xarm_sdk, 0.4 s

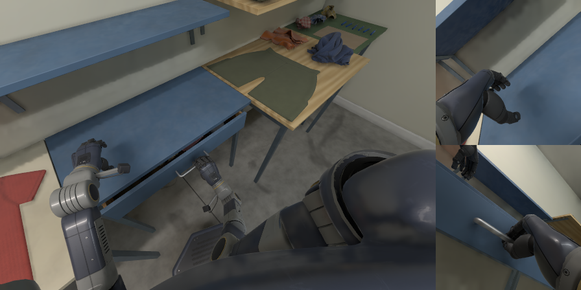R 465 -30 707, 87 38 -31, 29 12 95, 0, tips 15 42 122, 21 49 125, 5 45 123, -12 49 119, -28 55 108. L 495 267 875, 46 8 -88, -87 -14 -47, 68, tips 15 -5 124, 21 -88 126, 4 -88 125, -12 -89 121, -27 -89 109. Base. Head -18 56. Camera 100 -21 1374, 53 -17 -83, -31 -95 0
right.set_servo_cartesian([464.9, -29.7, 706.8, 108.0, -0.2, 113.3])
right.set_gripper_position(0)
right.move_thumb(14.8, 42.3, 122.3)
right.move_index(21.1, 48.6, 124.6)
right.move_middle(4.9, 45.4, 123.0)
right.move_ring(-12.1, 49.4, 119.4)
right.move_little(-27.5, 55.2, 108.5)
left.set_servo_cartesian([494.9, 267.5, 874.7, -152.0, 0.1, -80.7])
left.set_gripper_position(602)
left.move_thumb(15.0, -4.9, 124.3)
left.move_index(20.9, -87.6, 125.8)
left.move_middle(4.0, -88.1, 125.4)
left.move_ring(-12.4, -88.9, 121.3)
left.move_little(-27.3, -89.1, 109.2)
base.move(0.0, 0.0, 0.0)
head.move(-18.0, 55.9)

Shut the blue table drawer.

right.set_servo_cartesian([469.5, -28.1, 708.4, 107.8, -0.5, 113.3])
right.move_thumb(20.0, 74.9, 104.0)
right.move_index(19.0, 31.2, 115.0)
right.move_middle(5.0, 39.2, 119.2)
right.move_ring(-11.5, 49.7, 120.0)
right.move_little(-27.6, 54.3, 108.2)
left.set_servo_cartesian([494.9, 267.3, 874.8, -152.0, 0.1, -80.7])
left.set_gripper_position(601)
left.move_thumb(15.1, -5.0, 124.3)
left.move_index(20.9, -87.8, 125.8)
left.move_ring(-12.6, -88.6, 122.1)
left.move_little(-27.6, -91.2, 109.1)
head.move(-17.9, 55.9)
